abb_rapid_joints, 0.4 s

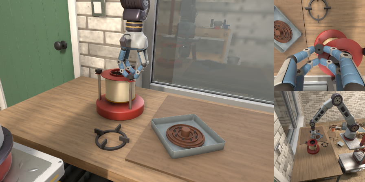R joints 7 33 107 0 40 -97, 752 -67 186, 0 0 -100, 1 100 0, 21, tips 19 -19 147, 18 18 147, -18 7 143, -18 -7 142. Torso joints 522. Camera 119 -330 402, 86 33 -39, 38 -93 4
MoveAbsJ [7.2,32.9,106.6,0.1,40.3,-96.8], vmax, fine, tool0;
g_MoveTo 20.8;
Set_thumb [18.7,-18.7,146.6];
Set_index [18.4,18.1,146.9];
Set_middle [-18.4,6.8,142.7];
Set_ring [-18.4,-6.8,142.4];
Set_torso [522.3];

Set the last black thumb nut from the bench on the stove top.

MoveAbsJ [8.5,32.7,107.4,0.0,39.8,-56.5], vmax, fine, tool0;
g_MoveTo 6.1;
Set_thumb [18.7,-8.3,143.0];
Set_index [18.4,3.6,141.7];
Set_middle [-18.4,4.9,141.9];
Set_ring [-18.4,-4.9,141.9];
